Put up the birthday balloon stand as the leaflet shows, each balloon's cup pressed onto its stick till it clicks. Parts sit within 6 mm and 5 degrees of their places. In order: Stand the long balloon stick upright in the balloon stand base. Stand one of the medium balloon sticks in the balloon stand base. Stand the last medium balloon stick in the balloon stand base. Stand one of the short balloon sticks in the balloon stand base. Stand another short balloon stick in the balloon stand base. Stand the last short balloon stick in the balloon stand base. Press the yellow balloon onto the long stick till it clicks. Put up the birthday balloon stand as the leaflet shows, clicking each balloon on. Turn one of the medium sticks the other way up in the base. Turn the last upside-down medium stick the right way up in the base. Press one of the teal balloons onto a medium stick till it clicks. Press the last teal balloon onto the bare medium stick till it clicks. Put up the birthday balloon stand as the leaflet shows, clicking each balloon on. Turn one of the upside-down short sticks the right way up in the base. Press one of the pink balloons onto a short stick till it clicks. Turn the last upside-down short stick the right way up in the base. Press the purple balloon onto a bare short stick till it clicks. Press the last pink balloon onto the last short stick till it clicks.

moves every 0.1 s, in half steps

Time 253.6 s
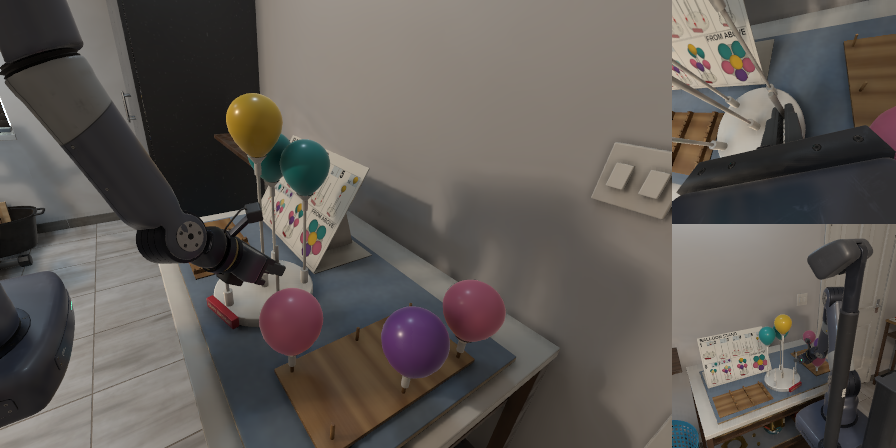C526 R476590383552561560575500434006e419474343

R502502502
R502502502
R500504500
R498506500
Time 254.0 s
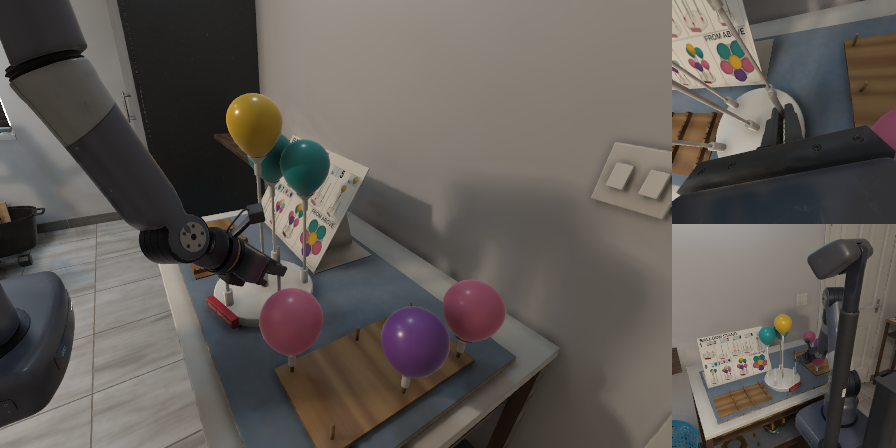C526 R477591383552561560575500434006e420475343

R498508498
R498510498
R500512498
R500510500
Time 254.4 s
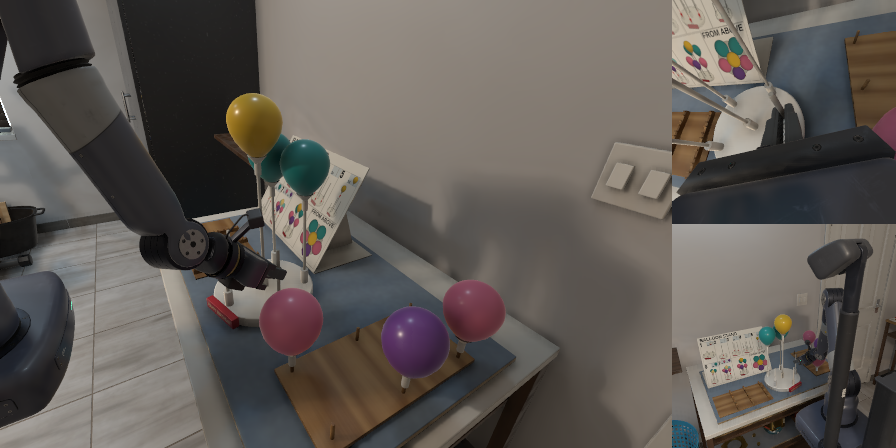C526 R476594383552561560575500434006e422477343

R500510500
R498510498
R498510498
R500510498
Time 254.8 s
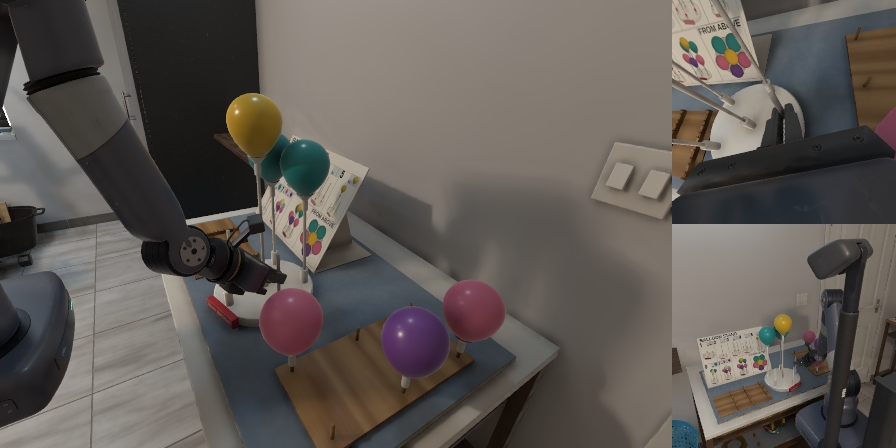C526 R476596383552561560575500434006e424478344

R500512500
R500510500
R498510500
R498508498
